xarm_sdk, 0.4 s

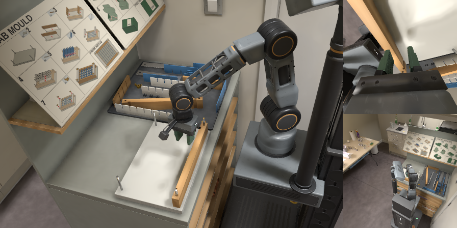R 359 195 119, 0 0 -100, 99 -15 0, 36. Base. Camera 18 934 968, 34 -66 -67, -92 -37 -10
arm.set_servo_cartesian([358.6, 195.2, 119.1, 179.9, -0.1, 81.2])
arm.set_gripper_position(326)
base.move(0.0, 0.0, 0.0)

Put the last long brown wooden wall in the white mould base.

arm.set_servo_cartesian([425.7, 116.1, 119.3, 179.9, -0.1, 60.6])
arm.set_gripper_position(378)
